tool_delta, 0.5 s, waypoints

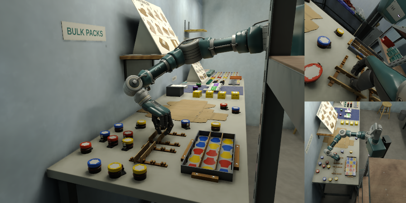R 34 334 866, 8 100 -3, 93 -8 -37, 12, tips 15 33 124, 24 60 126, 6 60 125, -10 40 66, -21 39 59. Base. Camera 367, -1 23 97, 100 3 0

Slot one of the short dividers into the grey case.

R500500506500500499489t500506500i500493500m500495500r500500500l500500500 B500500500
